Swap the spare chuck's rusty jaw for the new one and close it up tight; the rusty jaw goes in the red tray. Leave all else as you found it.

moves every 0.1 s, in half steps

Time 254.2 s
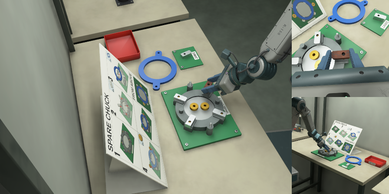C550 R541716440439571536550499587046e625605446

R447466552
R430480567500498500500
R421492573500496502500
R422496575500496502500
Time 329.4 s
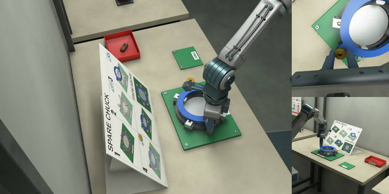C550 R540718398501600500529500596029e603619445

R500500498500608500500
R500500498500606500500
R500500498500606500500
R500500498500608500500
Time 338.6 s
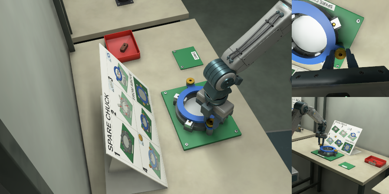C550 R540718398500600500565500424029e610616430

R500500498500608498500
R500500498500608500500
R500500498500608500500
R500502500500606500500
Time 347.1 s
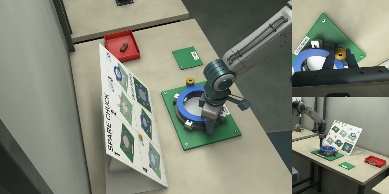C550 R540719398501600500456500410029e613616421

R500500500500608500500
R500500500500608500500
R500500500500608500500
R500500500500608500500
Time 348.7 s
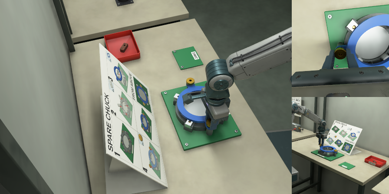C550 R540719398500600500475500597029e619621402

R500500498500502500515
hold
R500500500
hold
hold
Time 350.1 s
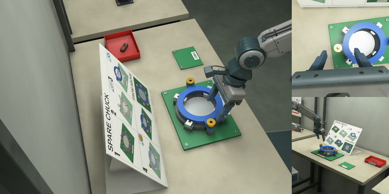C550 R541702401469595493478499598071e641608409

R515472544490504544526e567460562
R518482549492504541500
R517492545494504532500
R513498536496502524500
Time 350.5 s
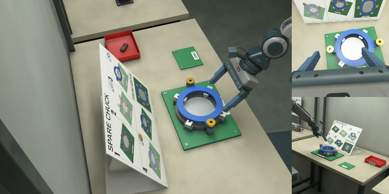C550 R545697412439578488481501598110e652599426

R507500521499502513500
R502498510499502504500
hold
R499500502500500500500
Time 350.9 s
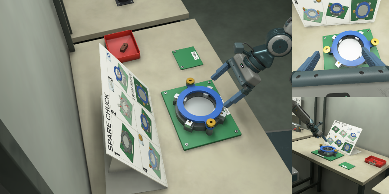C550 R546697414434574488482501598110e653598433

hold
hold
hold
hold
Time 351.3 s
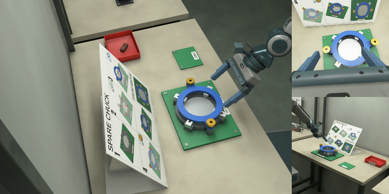C550 R546697414434574488482500598110e653598433

hold
hold
hold
hold
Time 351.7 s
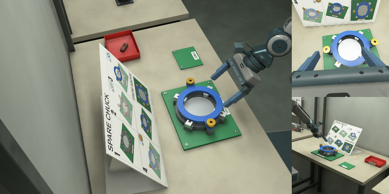C550 R546697414434574488482500598110e653598433

done
